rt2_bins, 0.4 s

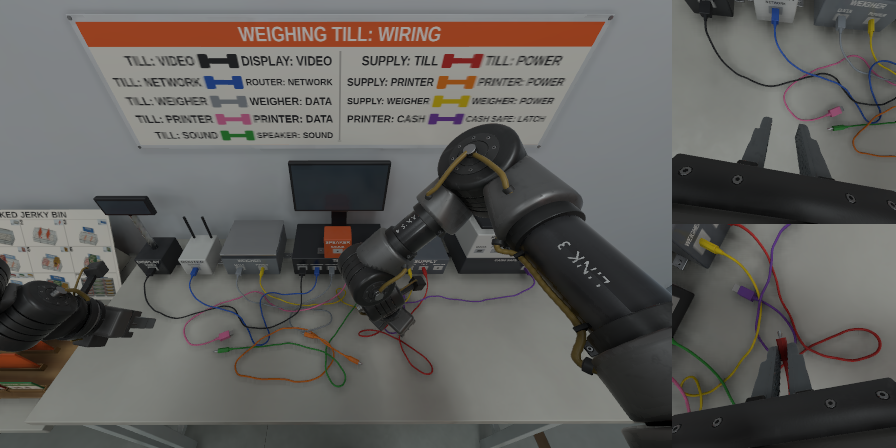R 458 -146 69, 26 -31 -91, -76 -65 0, 11. L 408 424 150, 41 -7 -91, -17 -99 0, 30. Base. Head 0 42. Camera 134 0 686, 74 0 -67, 0 -100 0

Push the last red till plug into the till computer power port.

0 165 136 125 129 128 185 255 128 128 128 128 128 128 186 128 128 128 128 128
